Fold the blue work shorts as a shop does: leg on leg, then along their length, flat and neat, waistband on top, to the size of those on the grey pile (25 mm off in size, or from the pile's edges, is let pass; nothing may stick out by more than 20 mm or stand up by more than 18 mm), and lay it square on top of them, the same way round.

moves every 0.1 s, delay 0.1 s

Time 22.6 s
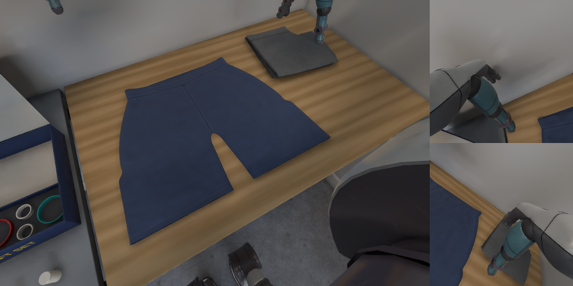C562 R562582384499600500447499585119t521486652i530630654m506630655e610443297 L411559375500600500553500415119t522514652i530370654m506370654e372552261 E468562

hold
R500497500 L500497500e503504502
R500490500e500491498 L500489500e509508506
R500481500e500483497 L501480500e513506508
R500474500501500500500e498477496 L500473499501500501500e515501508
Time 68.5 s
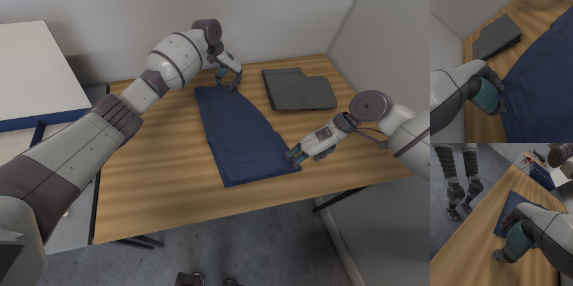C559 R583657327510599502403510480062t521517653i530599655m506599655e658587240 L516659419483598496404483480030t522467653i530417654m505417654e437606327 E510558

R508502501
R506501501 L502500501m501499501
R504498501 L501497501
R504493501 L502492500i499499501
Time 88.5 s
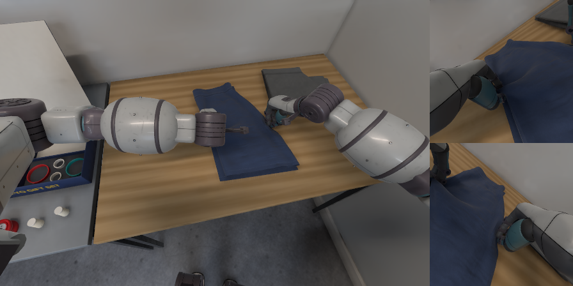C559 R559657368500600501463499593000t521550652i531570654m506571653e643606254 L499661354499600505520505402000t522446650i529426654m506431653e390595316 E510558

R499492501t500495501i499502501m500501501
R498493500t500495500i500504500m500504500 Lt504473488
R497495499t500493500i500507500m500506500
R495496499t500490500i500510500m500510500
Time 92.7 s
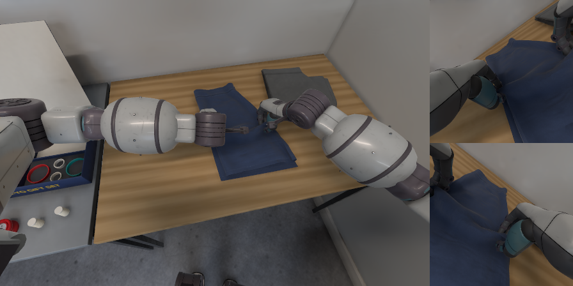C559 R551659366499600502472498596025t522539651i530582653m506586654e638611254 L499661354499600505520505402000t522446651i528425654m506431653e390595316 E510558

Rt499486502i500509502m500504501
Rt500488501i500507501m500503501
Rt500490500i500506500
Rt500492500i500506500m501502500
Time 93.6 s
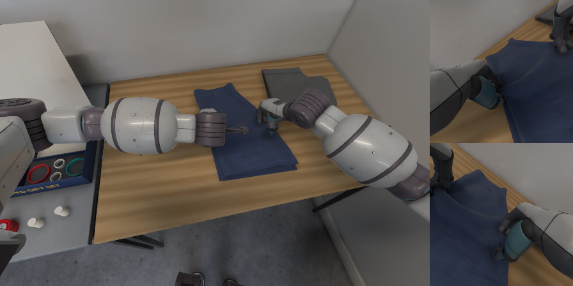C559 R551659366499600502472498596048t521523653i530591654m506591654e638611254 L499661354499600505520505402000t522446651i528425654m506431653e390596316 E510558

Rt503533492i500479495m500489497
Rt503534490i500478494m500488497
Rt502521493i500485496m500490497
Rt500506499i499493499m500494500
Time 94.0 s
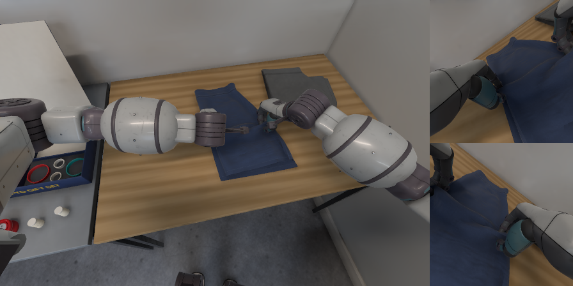C559 R551659366499600502472498596010t523549648i530576651m506582652e638611254 L499661354499600505520505402000t522446651i528425654m506431653e390595316 E510558

Rt499499501i499496500m500497501
Rt499497501i500498500m500499501
Rt499495502i500500501m500500501
Rt499491503i500504502m500503501
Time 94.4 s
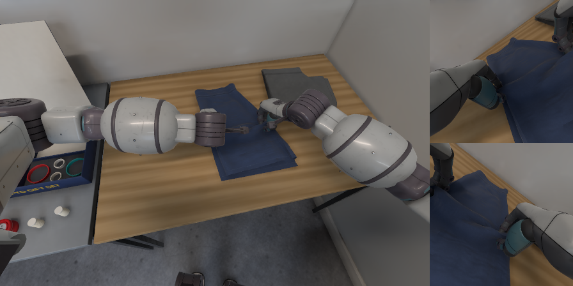C559 R551659366499600502472498596011t523546650i530575652m506579653e638611254 L499661354499600505520505402000t522446651i528425654m506431653e390595316 E510558

Rt499488503i500507502m500504501
Rt499489503i500508502m500505502
Rt499490502i500508502
Rt499494501i500505501m500501501
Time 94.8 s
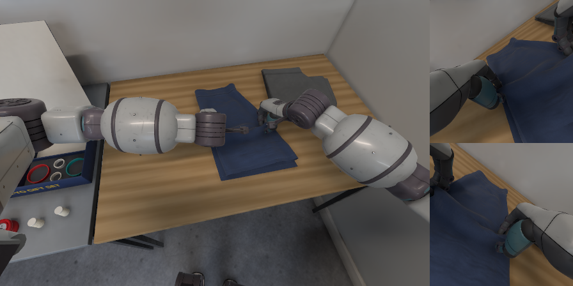C558 R551659366499600502472498596025t522536653i530580654m506582654e638611254 L499661354499600505520505402000t522446651i528425654m506431653e390596316 E510558

hold
Rt500501500i500500501m500499500
Rt500505500i500498500
Rt501516496i500491497m500495498
Rt503527492i500484495m500491497
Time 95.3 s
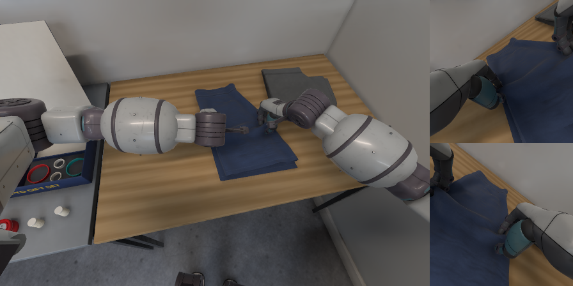C559 R551659366499600502472498596025t521536653i530580655m506582654e638611255 L499661354499600505520505402000t522446651i528425654m506431653e390596316 E510558

Rt503529489i500482494m500489496
Rt503524490i500484494m500491497
Rt502521491i499484494
Rt502522491i499483494m501492498
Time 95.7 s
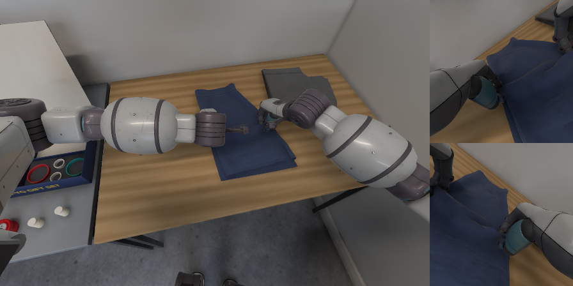C559 R551659366499600502472498596004t523550649i529573653m506576652e638611254 L499661354499600505520505402000t522446651i528425654m506431653e390595316 E510558

Rt502523490m501491497
Ri500482493m501490497
Rt502524490i500481493
hold
Rt502525489i499480492m500490496
Rm500489496
hold
Rt503526489
Ri501479492
hold
Rt503526488m501488495
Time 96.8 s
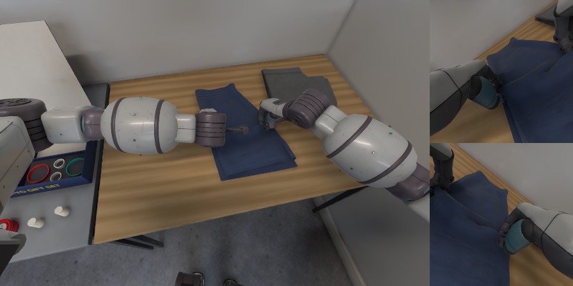C559 R551659366499600502472497596003t523550651i529573654m505574654e638611254 L499661354499600505520505402000t522446651i528425654m506431653e390595316 E510558

Rt502527488i499478491
hold
hold
R501504500
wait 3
R501503500 L500502500
R501502500 L500501501
R501501500 L500500501
R501500500 L499499501
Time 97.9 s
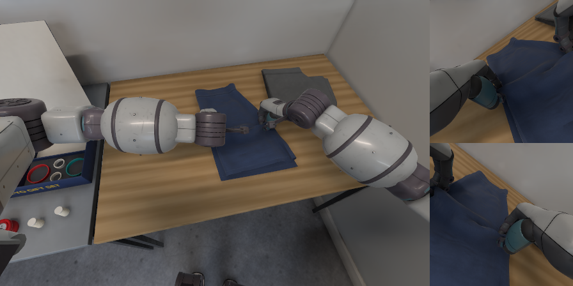C559 R551659366499600502472498596003t523550651i529573654m506574654e638611254 L499661354499600505520505402000t522446651i528425654m506431653e390595316 E510558

R501500500 L499498500
R500499500 L500498500
R500498500 L500498500
R500497501 L500497500
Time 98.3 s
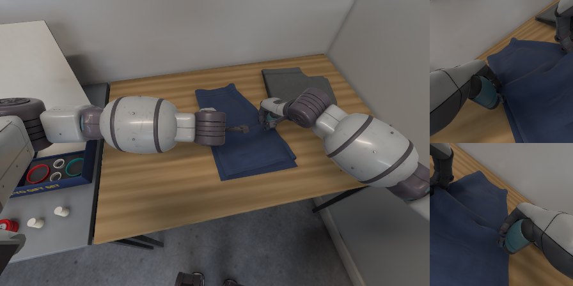C559 R551658366499600502472498596003t523550651i529573654m506573654e639610254 L499660354499600504520505402000t522446651i528425654m506431653e390595316 E510558

R500496501 L500495500
R500494500 L500494500
R500492500 L500493501
R500491500 L500491501
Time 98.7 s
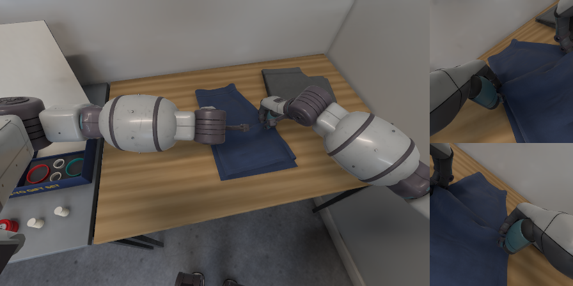C559 R551656366500600502472498596003t523550651i529573654m506573654e639610255 L499658354499600504520505402000t522446651i528425654m506431653e389595316 E510558

R499490501 L500489501
R500488501 L500488501e499493504
R500486501 L500487501
R500485501e503492505 L500486500
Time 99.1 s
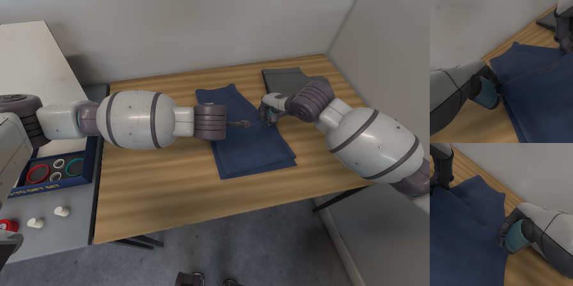C559 R551652366500600502472498596003t523550651i529573654m506573654e639609256 L499654354499600504520505402000t522446651i528425654m506431653e389593317 E510558

R500485501 L500485500
R500485501 L499485501
R500487500 L499487501
R500487501 L500487501
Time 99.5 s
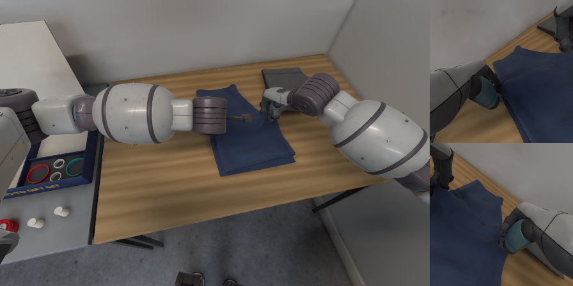C559 R551646366500600502472498596003t523550651i529573654m506573654e640606258 L498647355499600504520504402000t522446651i528425654m506431653e389590319 E510558

R500489501 L500489501
R500492501 L500492500
R500496500 L500496499
hold
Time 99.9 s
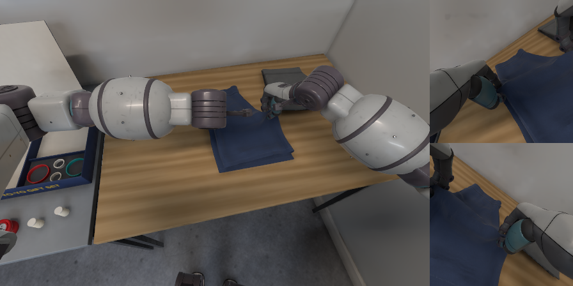C559 R551641367500600502472498596003t523550651i529573654m506573654e640605259 L498643355499600504520505402000t522446651i528425654m506431653e389589319 E510558

L500500500
R500500500
R500499500 L500499500
R500495500 L500495500
R500490500 L500490500e499493503
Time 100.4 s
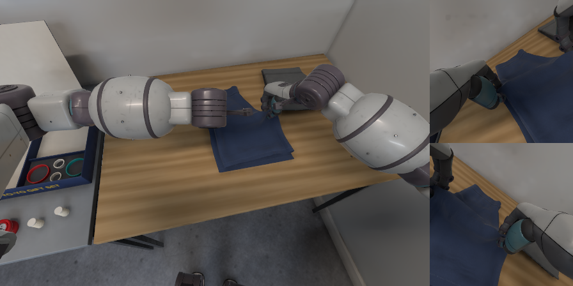C559 R551641367500600502472498596003t523550651i529573654m506573654e640605259 L498643355499600504520504402000t522446651i528425654m506431653e389589319 E510558

R500485501 L500485500501500500500e499491504
R500482501 L500482501e500491505
R499478501501500500500 L500479501e500492505
R499475501 L499475501501500500500e500490505
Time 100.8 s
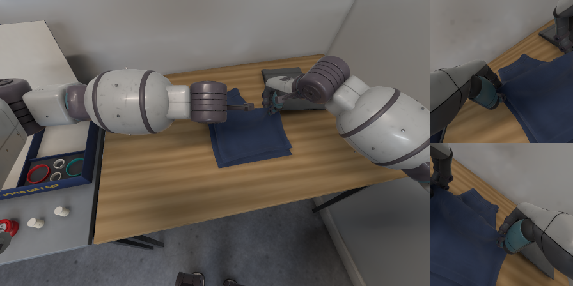C559 R551635367500600502472498596003t523550651i529573654m506573654e641603261 L498637355499600505520505402000t522446651i528425654m506431653e389586321 E510558

R500472501501501500500 L500471501e501488506
R500470502501501501500 L500470501501500501500e502488506
R500468501501500501500i500477491 L500469501501500501500e503487507
R500467502501500500500 L501467501e502486508
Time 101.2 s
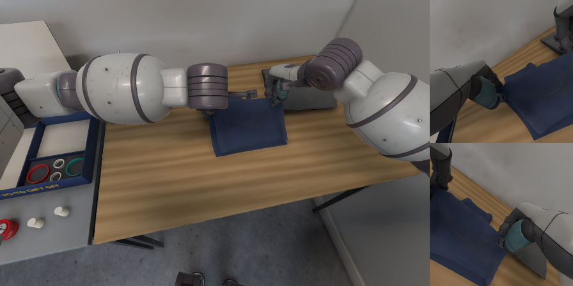C559 R551623368499600504472496596003t523550651i529573654m506573653e642600263 L498625356499600507520507402000t522446651i528425654m506431653e389582323 E510558

R501466502501500500500 L500467502501500501500e503486508
R500466503502500500500t503528487m501489495 L501466503502500501500e503485508
R501466503 L501467503e503485508
R501469503501500500500 L501468503501500500500e503484507
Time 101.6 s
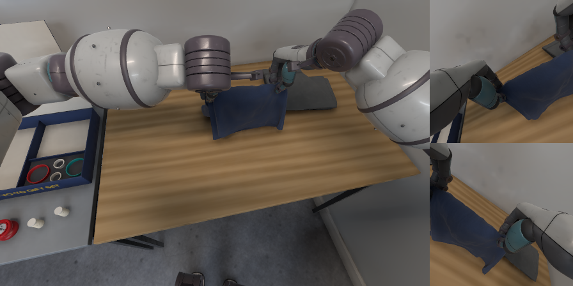C559 R551608369499600506472494596002t523550651i528573654m506572653e643593268 L499610357498600509520509402000t522446651i528426654m506431653e391574327 E510558

R502469504501500501500 L501470503501500500500e502477508
R502471504502500501500 L502471504502500500500e501468510
R502475504 L502475504502500501500e501465510
R502478505501500500500 L502477505e500465508
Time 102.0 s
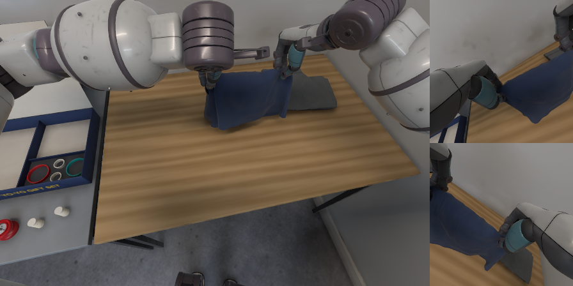C559 R552597370498600508472491596002t523550651i528573654m507572653e643589271 L499598358498599511520512403000t522446651i528426654m506431653e391563330 E510558

R502479506501501500500 L502479506501501500500e500466505
R502484505501501500500 L502483506501500500500e500469505
R502486505502500500500 L502487505501500500500e501474504
R503488505 L503488505501500500500e502479503
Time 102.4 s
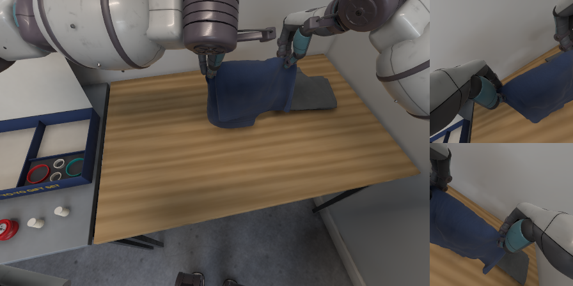C559 R553589372498599510473490596002t523550651i528573654m507572653e643586274 L500591361497599513519513403000t522446651i528426654m506431653e392550332 E510558

R503491504 L503490505e501483502
R503493504501500501500 L502493504501500500500e503485502
R502495503 L502495504e500490501
R502495503 L502495503
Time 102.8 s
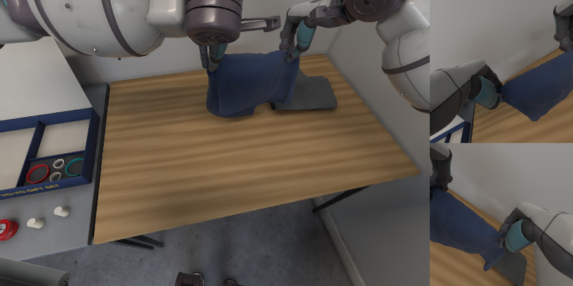C559 R554586374497599511473488596002t523550651i528573654m507572653e643585274 L501588362497599514519514403000t522446651i528426654m506431653e392545333 E510558

L501497502
hold
hold
hold
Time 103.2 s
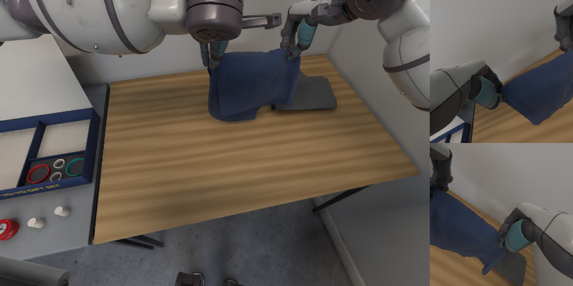C559 R554586375497599511473488596002t523550651i528573654m507572653e643585274 L501588364497599514519514403000t522446651i528426654m506431653e393544333 E510558

hold
hold
hold
hold
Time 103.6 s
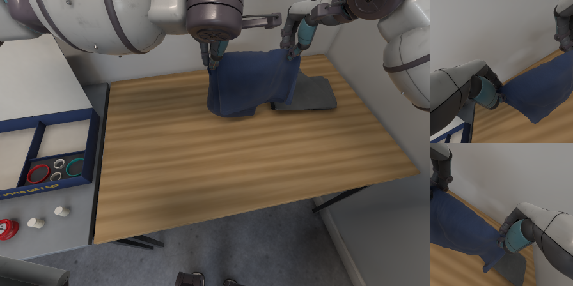C559 R554586375497599511473488596002t523550651i528573654m507572653e643585274 L501588364497599514519514403000t522446651i528426654m506431653e393544333 E510558

hold
hold
hold
hold
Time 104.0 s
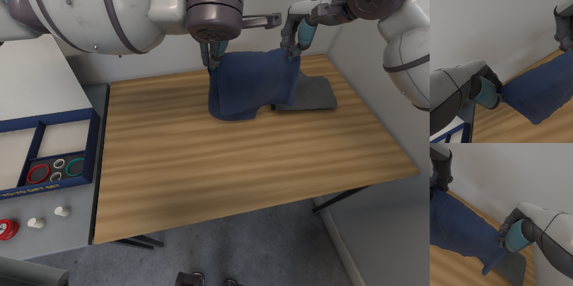C559 R554586375497599511473488596002t523550651i528573654m507572653e643585274 L501588363497599514519514403000t522446651i528426654m506431653e392544333 E510558

hold
hold
hold
hold
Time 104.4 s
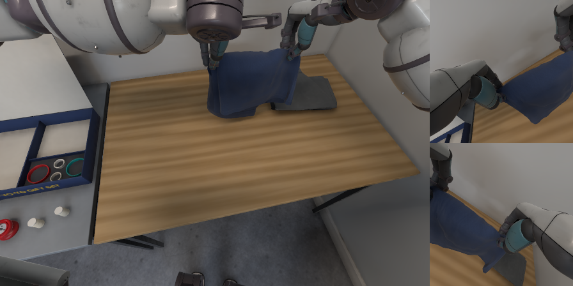C559 R554586375497599511473488596002t523550651i528573654m507572653e643585274 L501588363497599514519514403000t522446651i528426654m506431653e392544333 E510558

hold
hold
hold
hold
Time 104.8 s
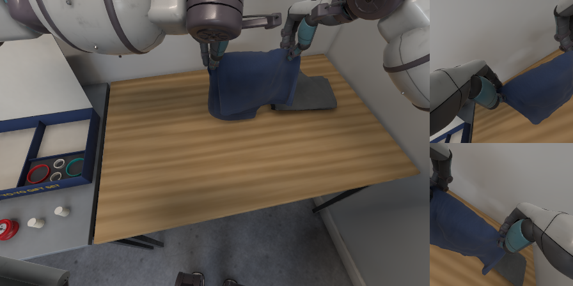C559 R554586375497599511473488596002t523550651i528573654m507572653e643585274 L501588363497599514519514403000t522446651i528426654m506431653e392544333 E510558

hold
hold
hold
hold
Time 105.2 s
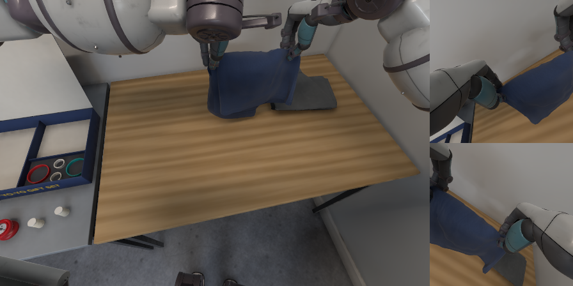C559 R554586375497599511473488596002t523550651i528573654m507572653e643585274 L501588363497599514519514403000t522446651i528426654m506431653e392544333 E510558

hold
hold
hold
hold
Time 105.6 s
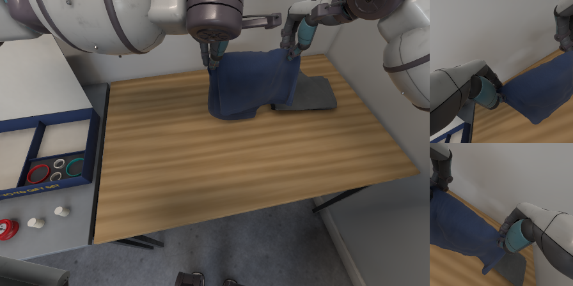C559 R554586375497599511473488596002t523550651i528573654m507572653e643585274 L501588363497599514519514403000t522446651i528426654m506431653e393544333 E510558

hold
hold
hold
hold
hold
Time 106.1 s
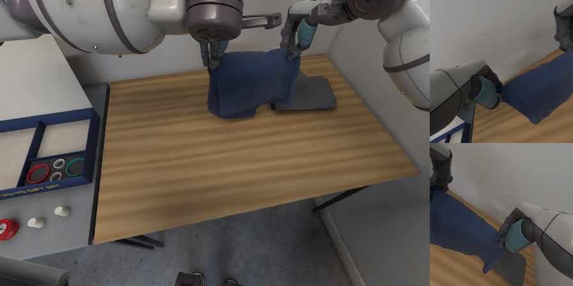C559 R554586375497599511473488596002t523550651i528573654m507572653e643585274 L501588363497599514519514403000t522446651i528426654m506431653e393544333 E510558

hold
hold
hold
hold
hold
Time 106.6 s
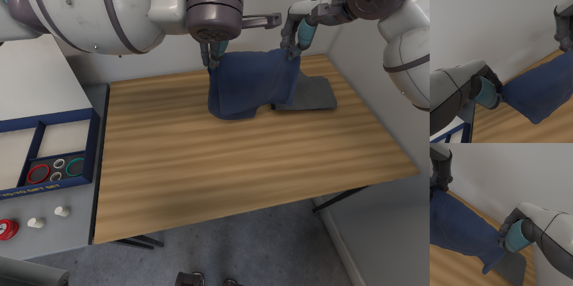C559 R554586375497599511473488596002t523550651i528573654m507572653e643585274 L501588363497599514519514403000t522446651i528426654m506431653e393544333 E510558

hold
hold
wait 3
R501500501 L501499500
L501499501
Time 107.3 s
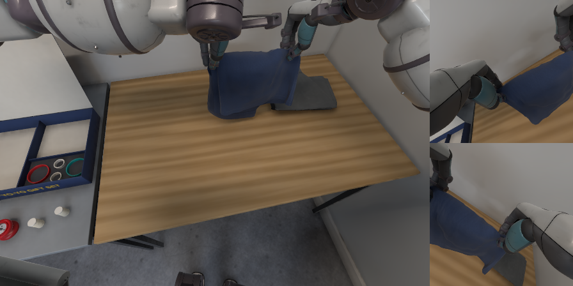C559 R554586375497599511473488596002t523550651i528573654m507572653e643585274 L501588364497599514519514403000t522446651i528426654m506431653e393544333 E510558

R502499502501501500500 L502499502501501500500
R503498503 L503499504
R504498504 L503499505
R505499505501500500500 L504498506501500501500
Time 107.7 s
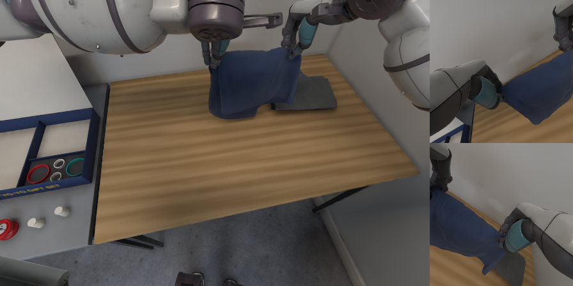C559 R555586376497599512474487596002t523550651i528573654m507572653e643584274 L502588365497599515518515403000t522446651i528426654m506431653e393544334 E510558

R506499507 L505498508
R507499509502501500500 L507498509501500500500
R509498511 L508498511502501500500
R510498512502501500500 L509499513
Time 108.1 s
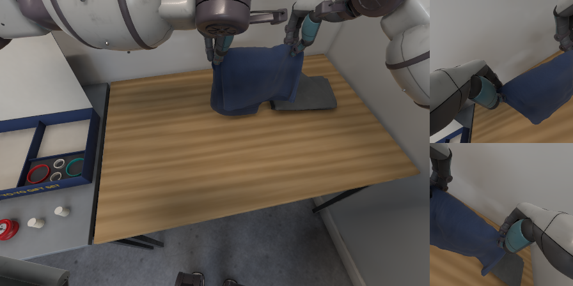C559 R558585379497599514474486596002t523550651i528573654m507572653e643584274 L505587368497599516518516403000t522446651i528426654m506431653e395544335 E510558

R512498514502501500500 L511498516502501500500
R513499516502501500500 L513498518502501500500e512496506
R515499519502501501500e501497501 L515498521502501500500e513495506
R517498522502501501500 L516498524502501500500e514497506
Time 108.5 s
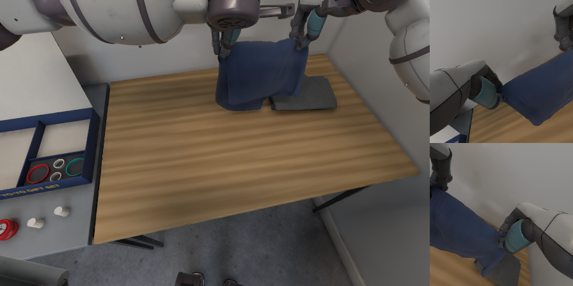C559 R563584386497599516476483596002t523550651i528573654m507572653e643584274 L510586376496598519517519403000t522446651i528426654m506431653e401543337 E510558

R519497524503501500500i501477490 L518497526503501500500e515498506
R520500525503501500500 L518499528e518500507
R521500527503501500500 L520499530503501500500e521499508
R523500529503501500500 L522499533503501500500e521499508
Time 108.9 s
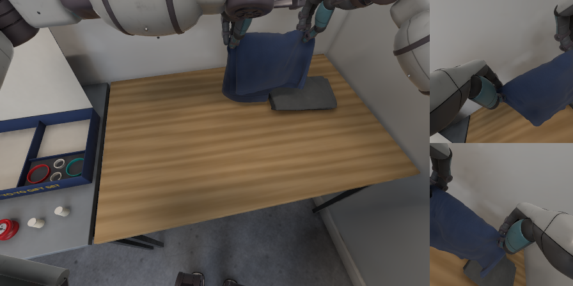C559 R570584396497598519477480595002t523550651i529573654m507572653e643583275 L517586386496598521516521404000t522446651i528426654m506431653e406543339 E510558

R524500531503501501500 L523499534503502500500e522499507
R526498533503502501500 L524498536503501500500e524499507
R527499533503502500500 L524499536503501500500e526500507
R527501533503501500500 L525501537503501500500e527501507
